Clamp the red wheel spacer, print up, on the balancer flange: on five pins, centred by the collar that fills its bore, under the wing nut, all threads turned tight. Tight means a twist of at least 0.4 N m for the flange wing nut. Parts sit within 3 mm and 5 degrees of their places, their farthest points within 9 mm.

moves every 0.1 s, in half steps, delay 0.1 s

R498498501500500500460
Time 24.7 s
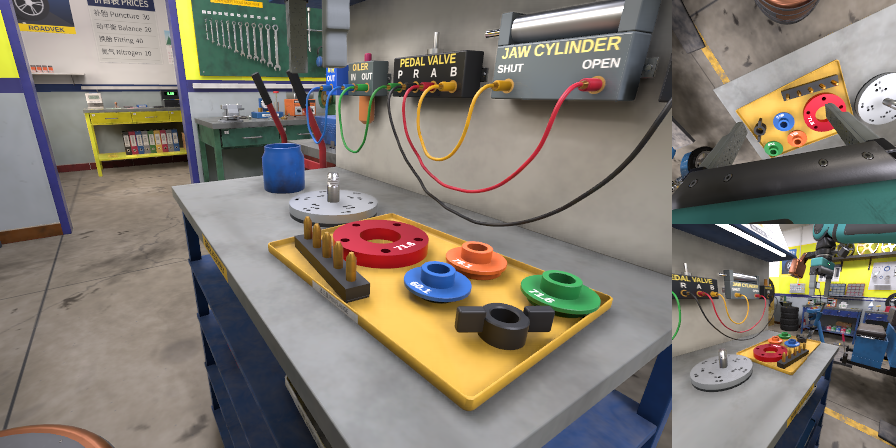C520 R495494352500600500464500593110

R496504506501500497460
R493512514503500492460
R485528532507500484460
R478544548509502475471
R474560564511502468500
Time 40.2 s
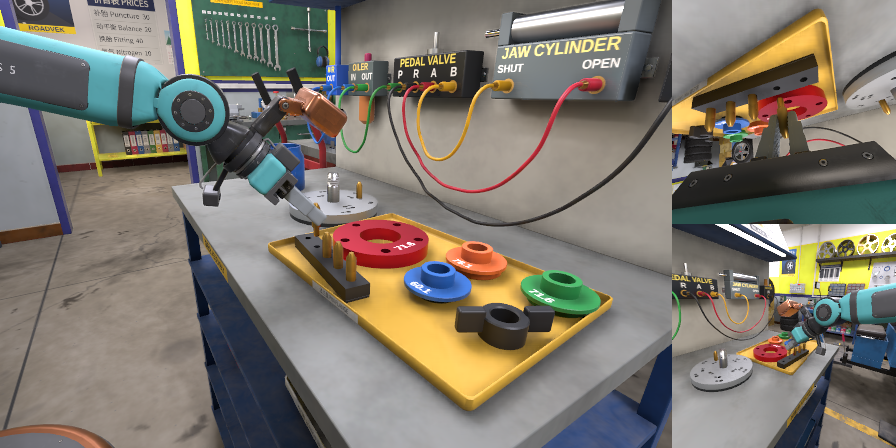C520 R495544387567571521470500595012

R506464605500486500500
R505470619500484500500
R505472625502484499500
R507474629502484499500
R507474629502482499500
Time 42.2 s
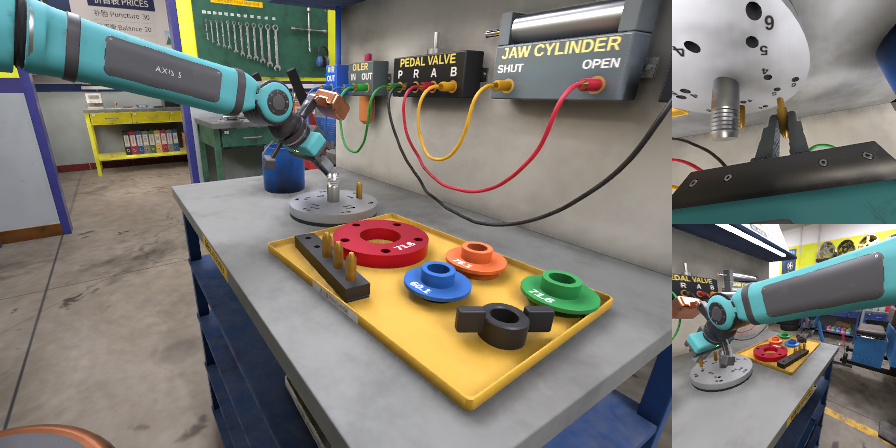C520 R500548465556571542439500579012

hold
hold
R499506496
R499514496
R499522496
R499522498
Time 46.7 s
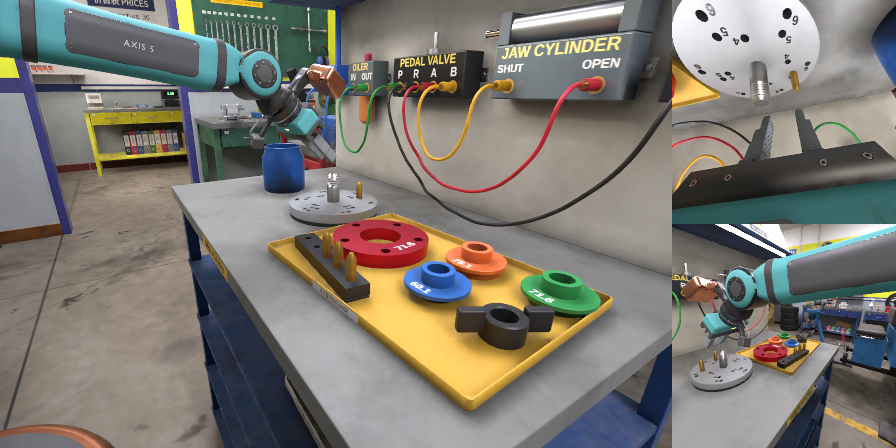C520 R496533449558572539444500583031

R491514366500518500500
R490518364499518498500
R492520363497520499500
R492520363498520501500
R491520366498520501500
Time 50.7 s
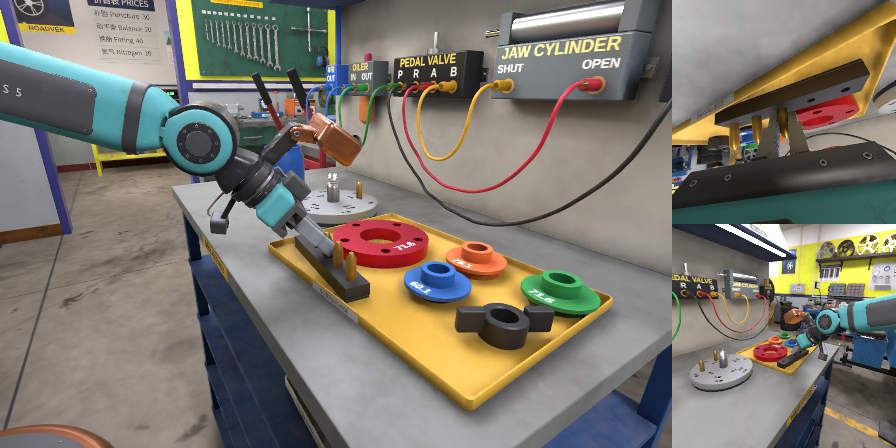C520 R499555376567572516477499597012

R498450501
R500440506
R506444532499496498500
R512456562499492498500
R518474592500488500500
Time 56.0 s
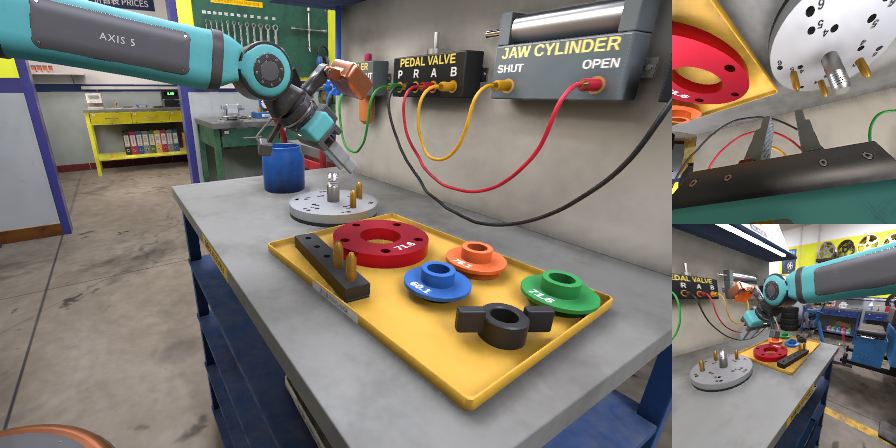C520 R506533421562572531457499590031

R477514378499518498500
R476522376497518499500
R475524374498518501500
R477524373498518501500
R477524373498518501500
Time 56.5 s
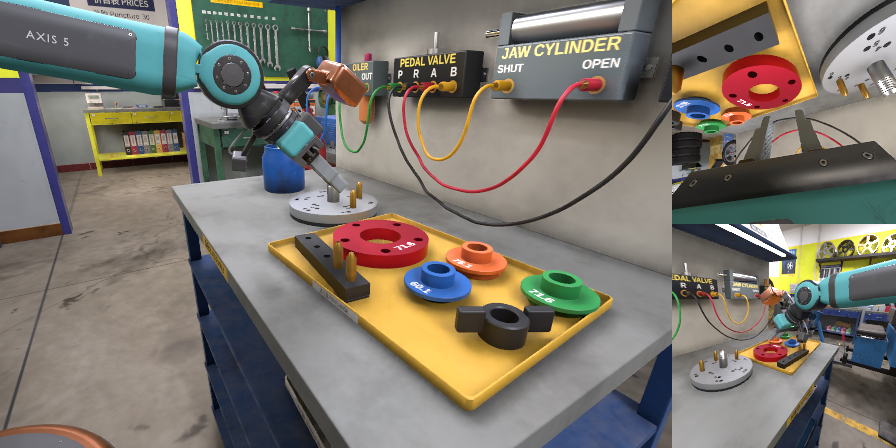C520 R502538394566572522469499595031

R476524376498518501500
R476522380498518501500
R479520390498516501500
R483514414498512501500
R489512440498508501500
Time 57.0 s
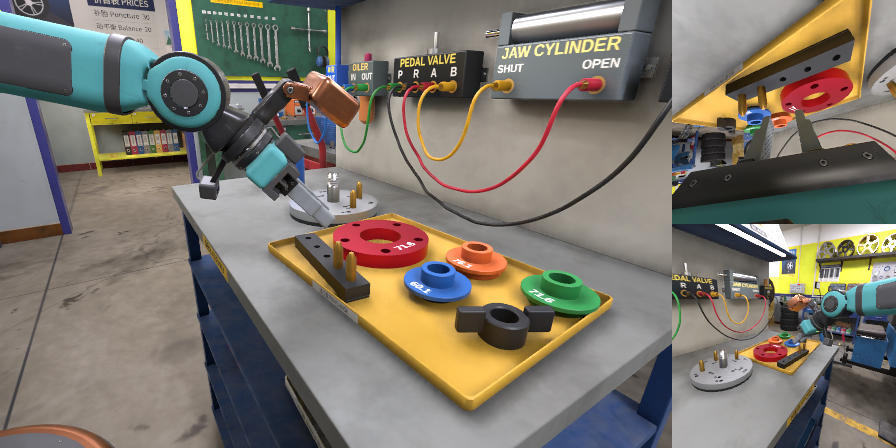C520 R497543368567573513481499598031

R494506468
hold
R497498497499502498500
hold
hold
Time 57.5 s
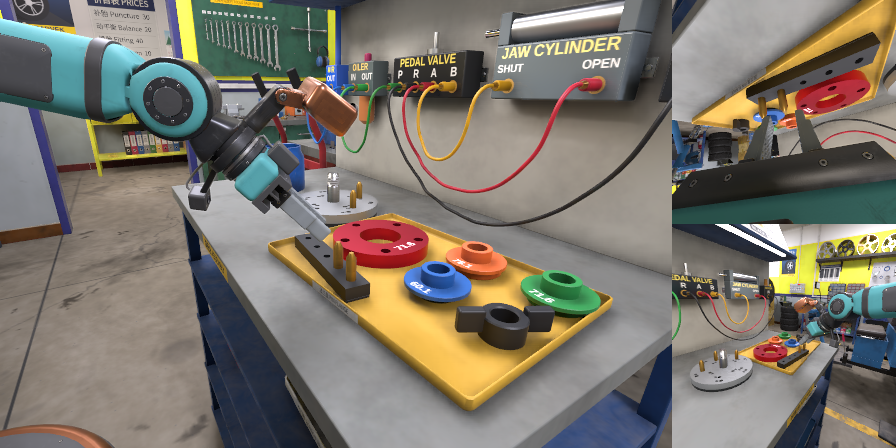C520 R497544365568572512483500599031

hold
R507512501
R516526502
R525542503501500502500
R527548504
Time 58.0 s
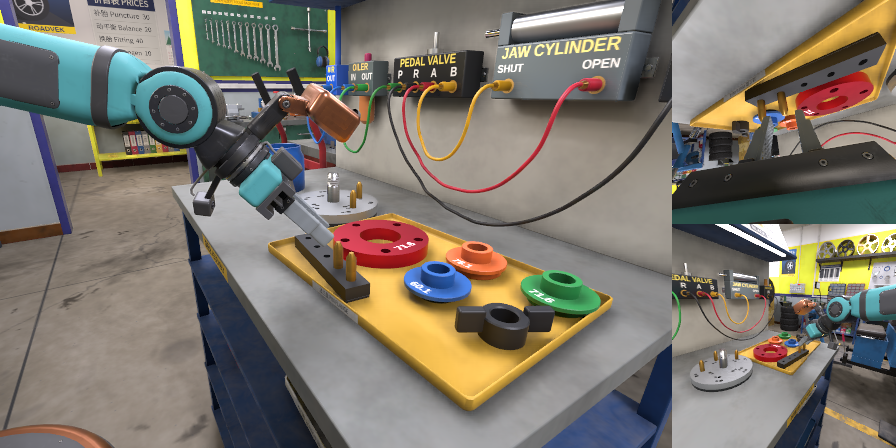C520 R499548366568572512483500599031

R526544505
R521536504
R512520502
hold
R500500500
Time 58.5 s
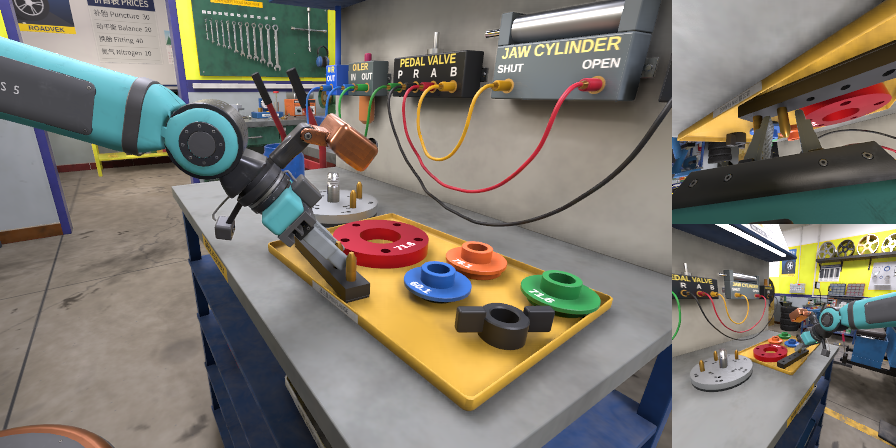C520 R503555366568573512483500599031

hold
R498498501500500500469
hold
hold
hold
hold
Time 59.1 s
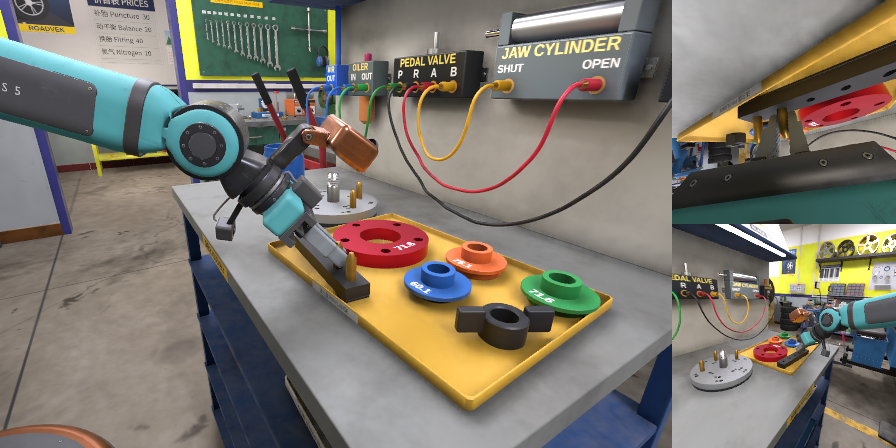C520 R503555367567573512483500599013

hold
R499484498
R498470501
R498450501
R497438510499498498500
R491442536500494500500
R485456569500488500500
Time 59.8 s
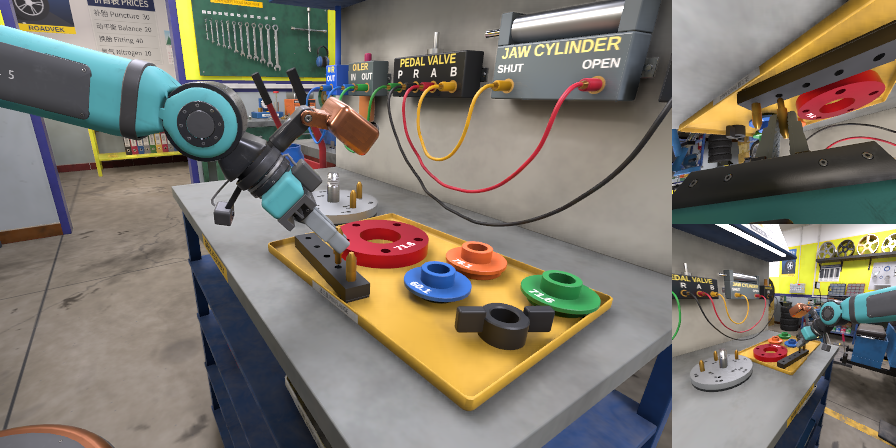C520 R503547367568573512482500598013

R479476597500484500500
R476488613500482500500
R474494623502480499500
R472496628502480499500
R471498630502478499500
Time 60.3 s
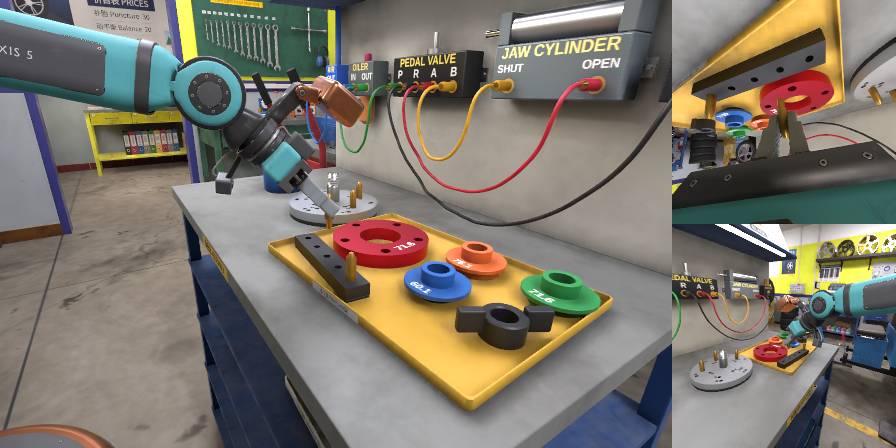C520 R499543390566573520471500596013

R471498630500478500500
R471498630501478502500
R471498630503478501500
R472498630503478501500
R472498628502478499500
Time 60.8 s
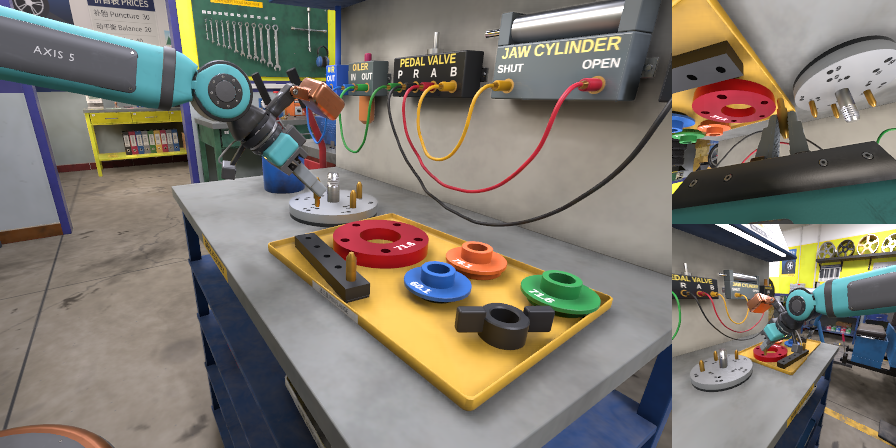C520 R492543421561573531455500589013

R471500626502478499500
R472502623502480499500
R475508616500482500500
R476514602500484500500
R482522574503488501500
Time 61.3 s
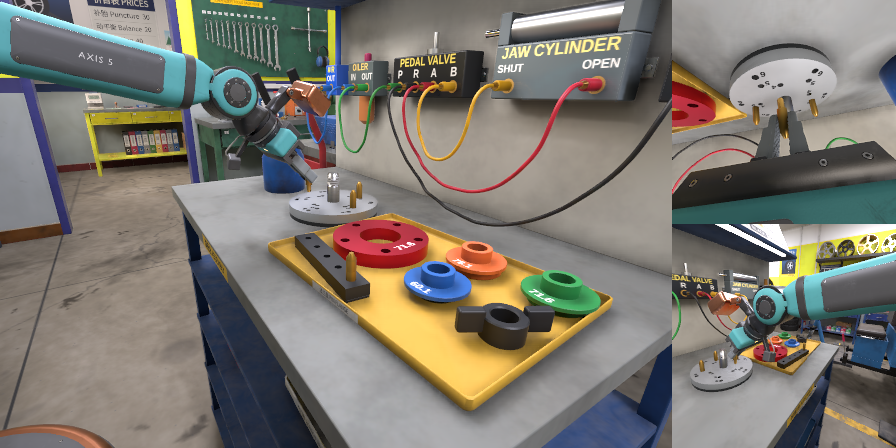C520 R487544447556573539442501582013

R487522544503492501500
R494516517
hold
hold
R499498498
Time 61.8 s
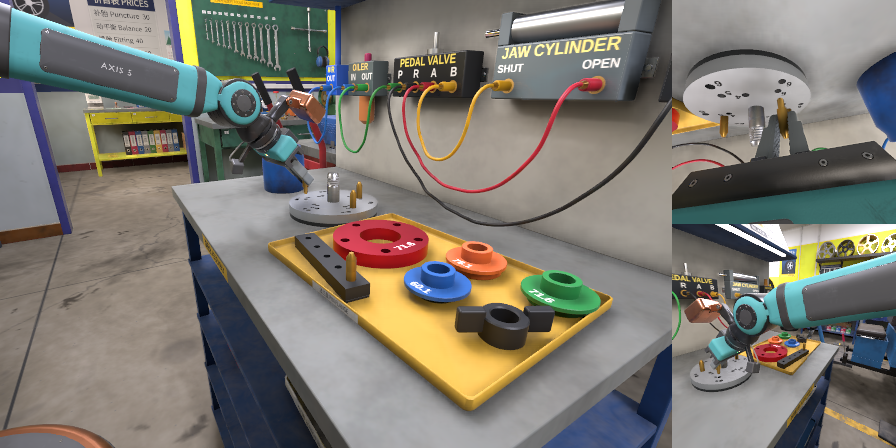C520 R485548453554573542440500580013

hold
R499500498
R499506498
R499514498
R499518498
R499520498
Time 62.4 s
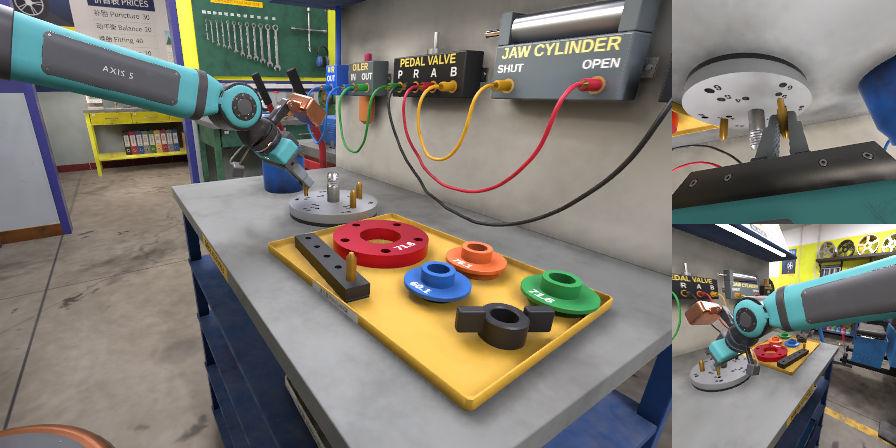C520 R485551453554573542440500580013

R497520497
R497520497
R500522500500498500500
R501524502
R503528501
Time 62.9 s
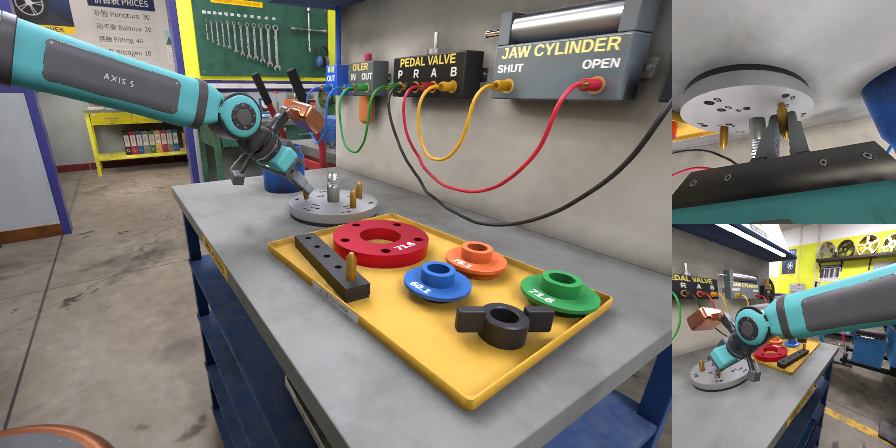C520 R485554453555572542439500579013

R503528501
hold
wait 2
R500506500
R497498499499500503510
hold
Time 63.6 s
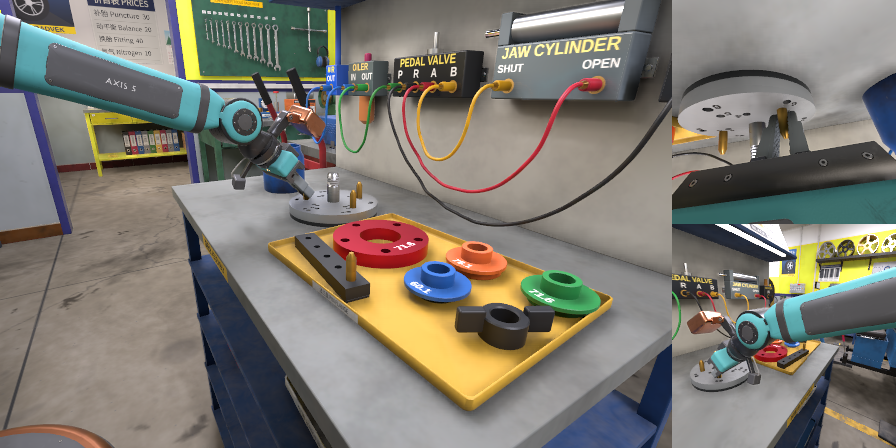C520 R485555453554572542439500579016

R497496499
hold
hold
hold
hold
R497484497
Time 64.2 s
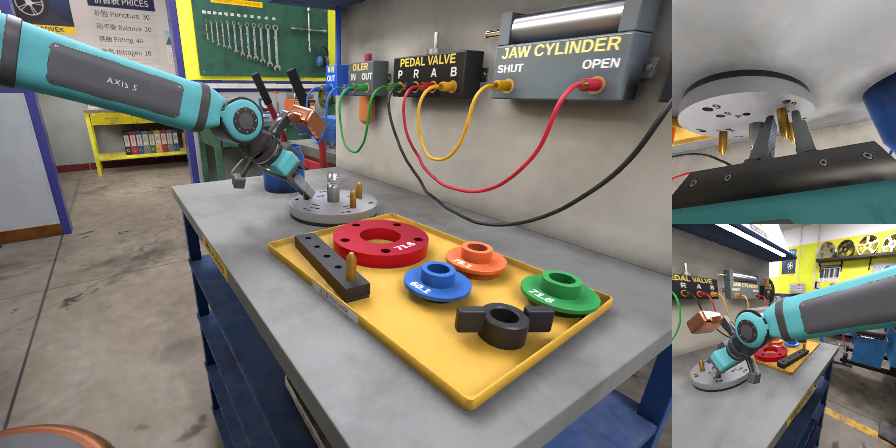C520 R485555453554573542439500579023

R496468495
R494442490499502498500
R493424483
R492412475500504500500
R495410461500504500500
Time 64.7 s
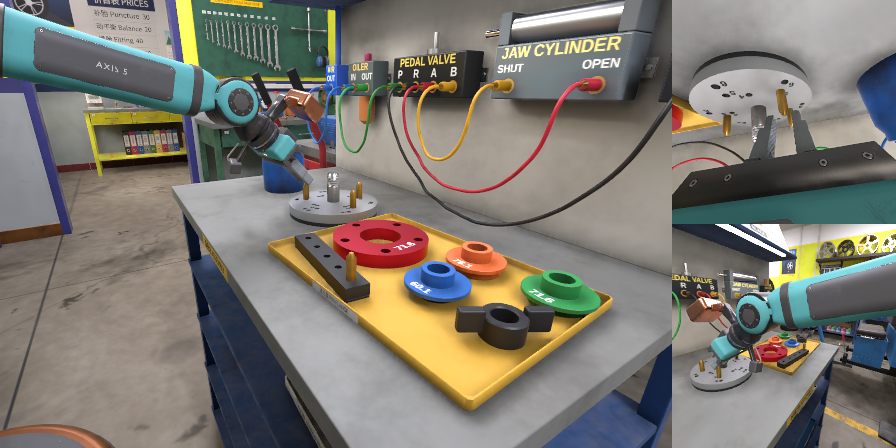C520 R484541450555573541440500580023

R499416440500508500500
R504430419502512499508
R512460396502516499500
R517486381500520500500
R522508373499522498500
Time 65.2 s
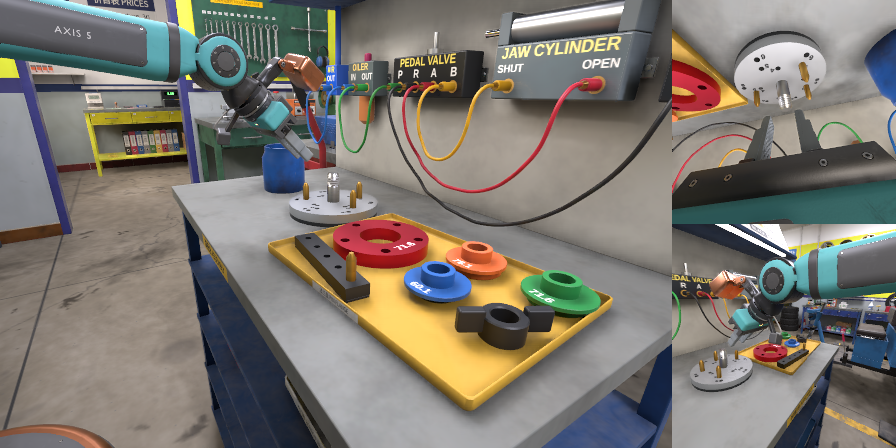C520 R486531433558573537447499585031

R523516370499522498500
R524522367499522498500
R524522367498522501500
R524522367498522501500
R524522367498522501500
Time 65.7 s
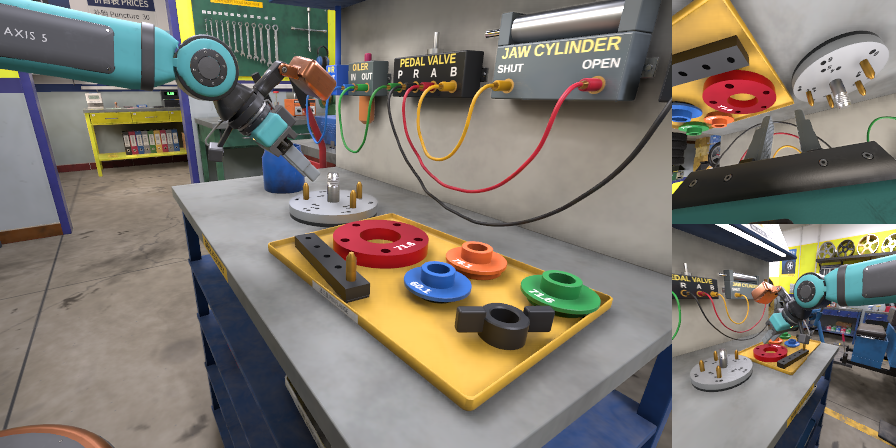C520 R492535404563573527462499592031

R522522368497522499500
R522520368497522499500
R522520368497522499500
R522522368500524500500
R522522373499522498500
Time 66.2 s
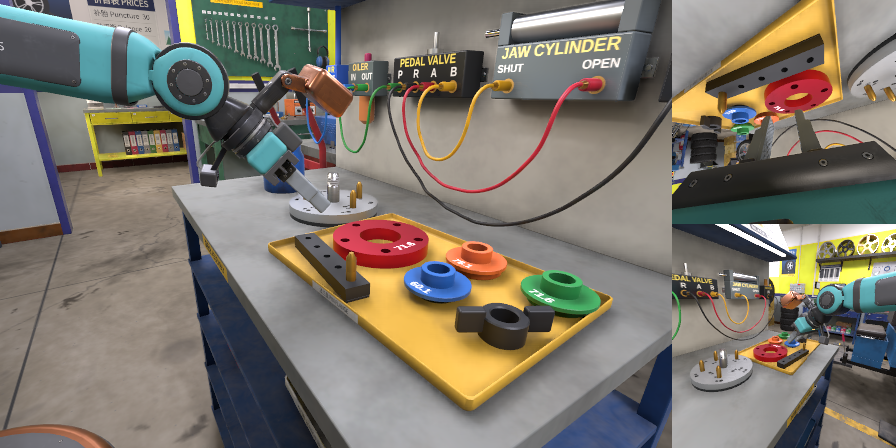C520 R497540376567573516477499597031

R519520382497520499500
R517516407497516499500
R511510435498512501500
R505504464
hold
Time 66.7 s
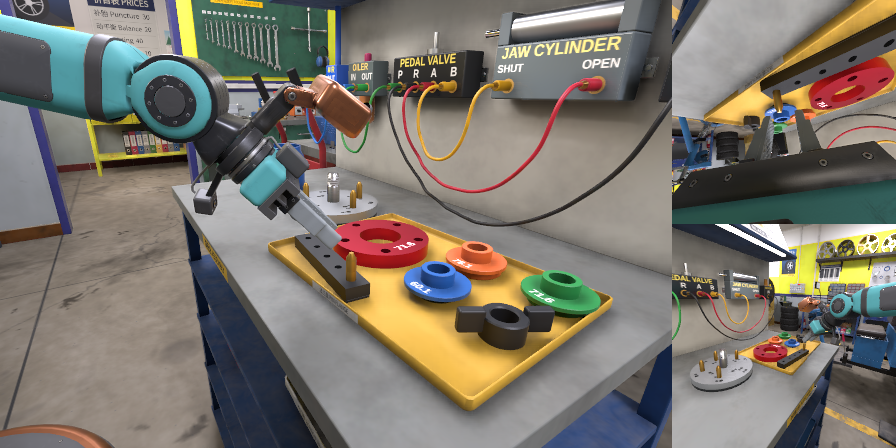C520 R501544357568573508488500599031

hold
hold
hold
R504506500
R510514498
R516528498
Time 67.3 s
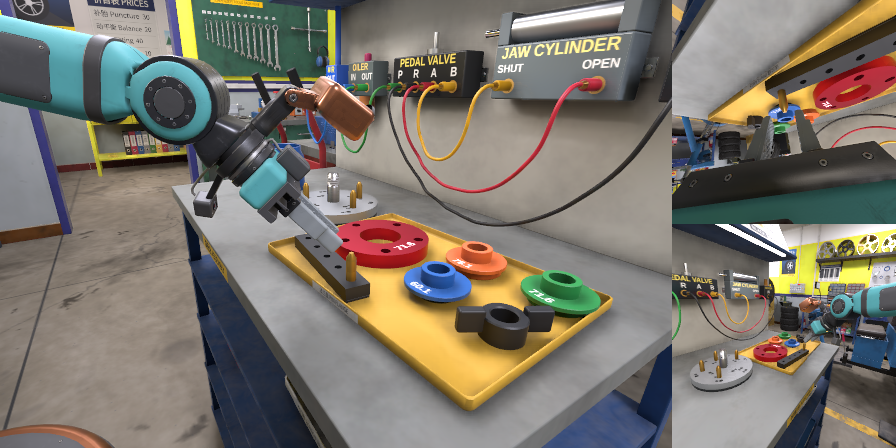C520 R502545356568573508488500599031

R521536498
R523540499
R524538501
R520532501
R513524501
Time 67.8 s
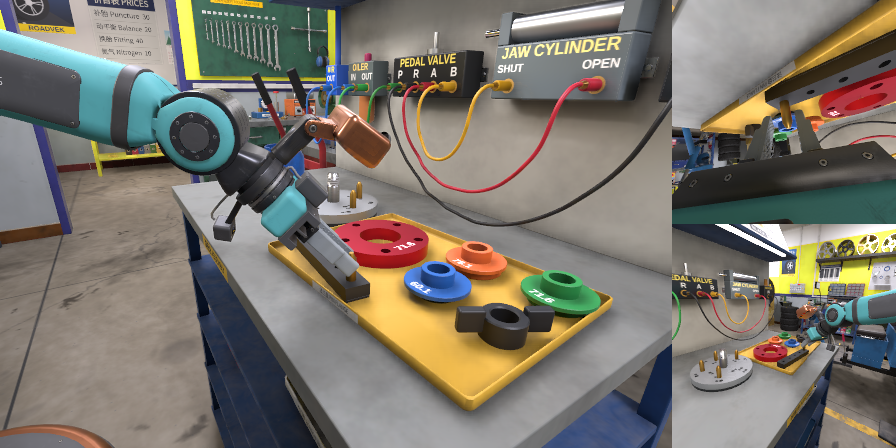C520 R507554356568573508488500599031

hold
hold
R498500501
R498498501500502500469
hold
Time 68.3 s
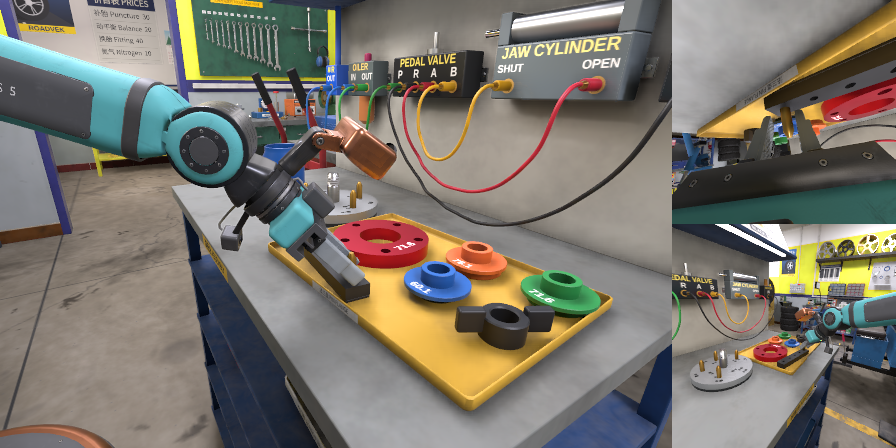C520 R508555356568573508489500599019

hold
hold
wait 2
R497484499
R498468501
R497448503
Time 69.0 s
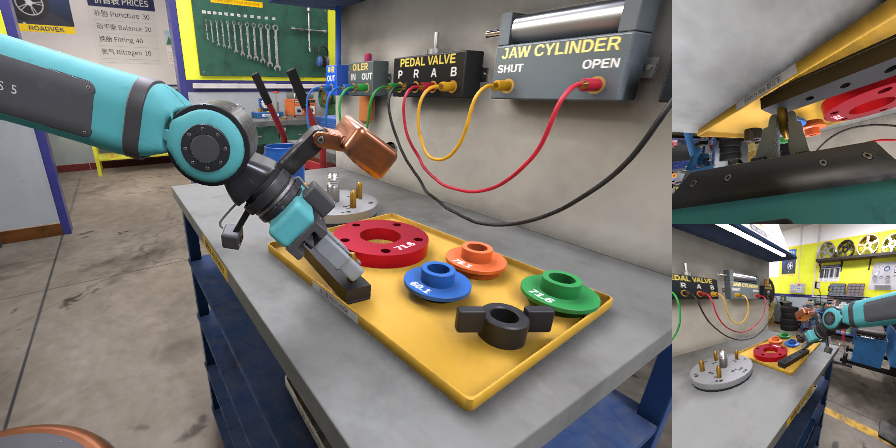C520 R508553356568573507489500599012

R496438512499498498500
R490444541499492498500
R484458573500488500500
R479476603500482500500
R477486619502480499500
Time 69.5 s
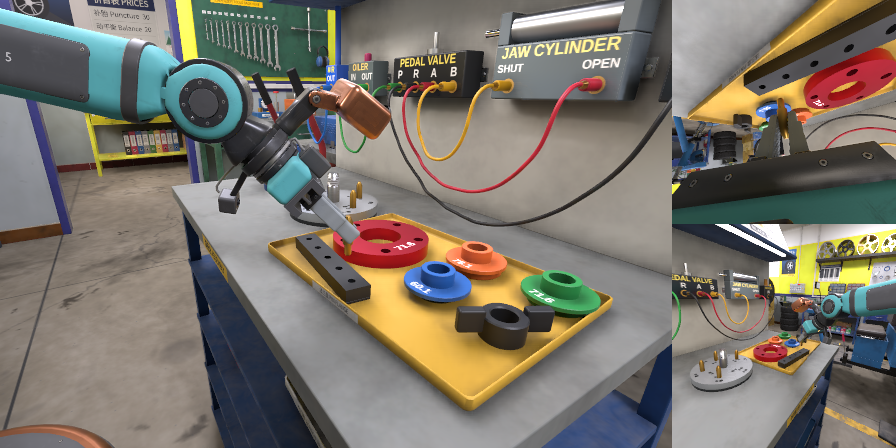C520 R506543367568573511483501599012

R474494629502478499500
R473496632502478499500
R472498634500478500500
R472498634500478500500
R473498636503478501500
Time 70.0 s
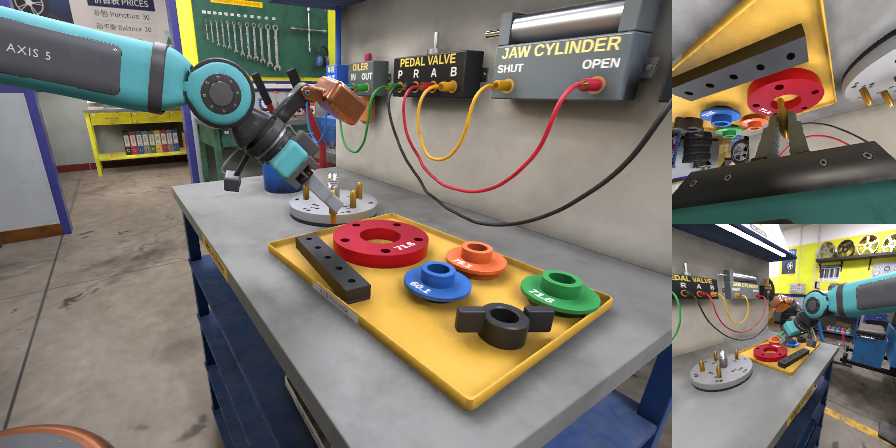C520 R500543396566572521468501595012

R473498636503478501500
R474500633503478501500
R474502629502478499500
R475508620502478499500
R478514606500480500500
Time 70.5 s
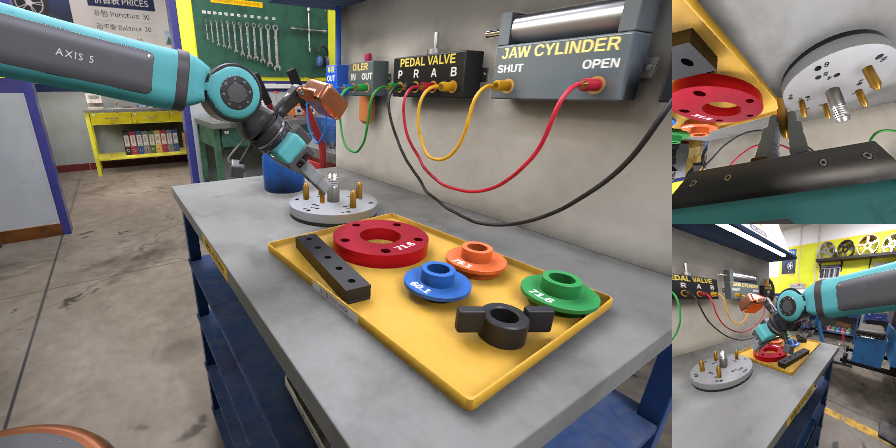C520 R495543424561572532453501588012

R484522578500486500500
R489524548
R493518520502496499500
R496508506
R498500501
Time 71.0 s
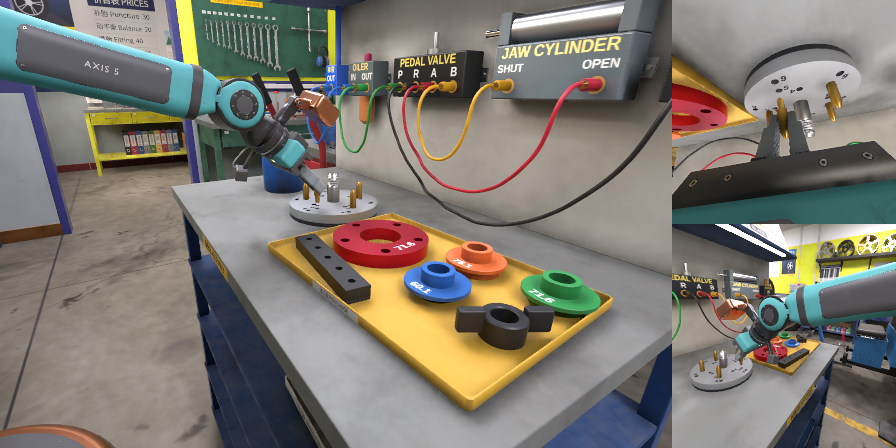C520 R493548435559572536447501585012

hold
hold
R499506498501500502500
R497514499
R499520498
R497520499
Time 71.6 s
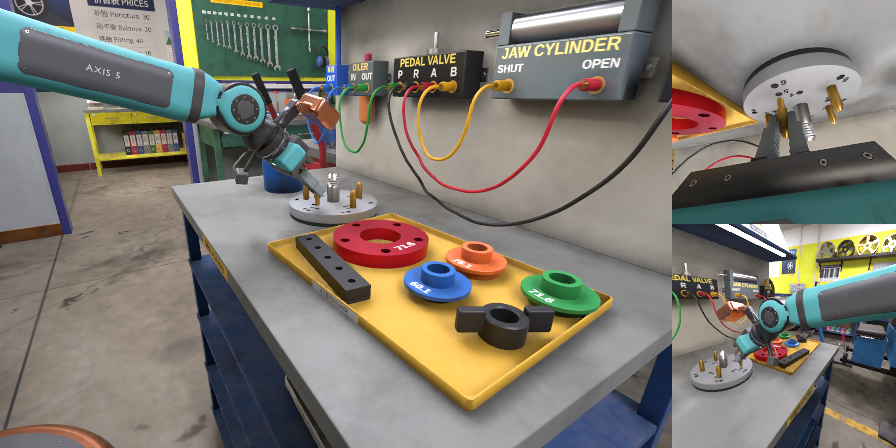C520 R493550435558573536447500585012

R497520499
R497520499
R500522500
R503524501
R503526501
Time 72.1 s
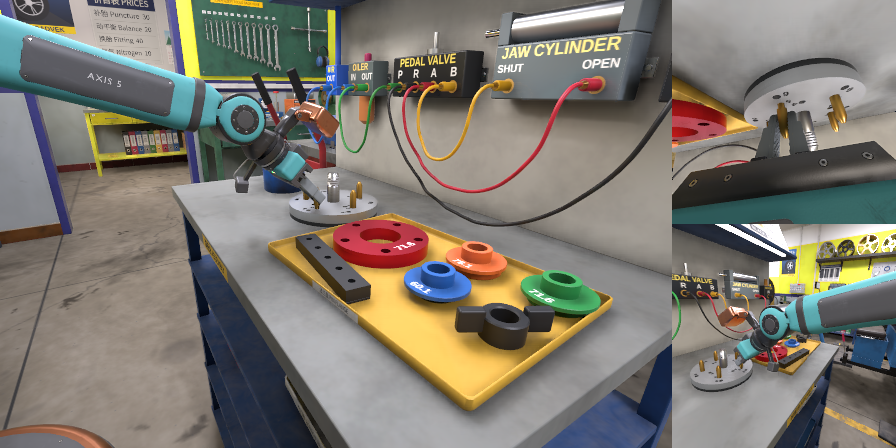C520 R493554435559572536447500585012

R503526501
R503520501
hold
hold
R500508500
R498498501499500503511
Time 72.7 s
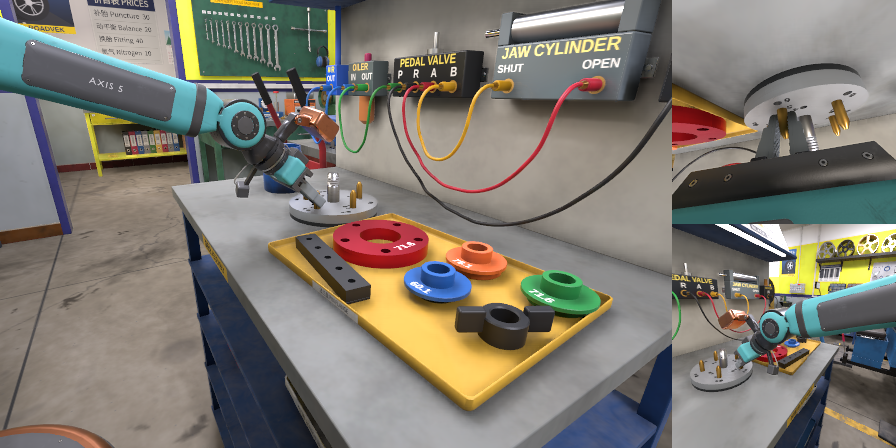C520 R493555435559572537447500585012

hold
hold
R497494497
hold
hold
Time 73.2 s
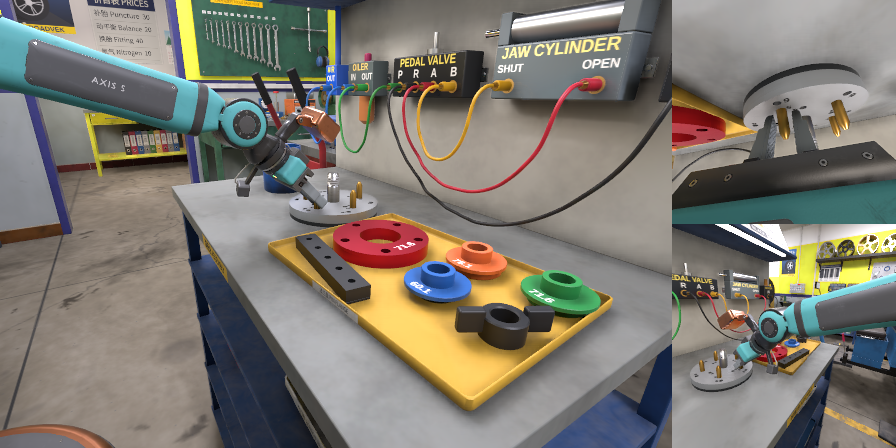C520 R493555435558573536447500585023

hold
R497484499
R497470497
R495446493500502500500
R496428489
R501414480500506500500
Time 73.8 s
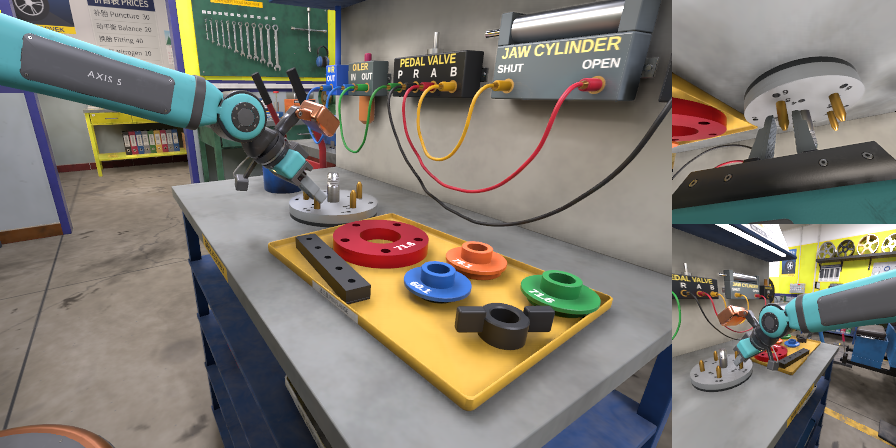C520 R492549435558573536448500585023

R510414470499512498540
R532434451501522497540
R553464433501530497538
R570506422501536497500
R576536422500538496500
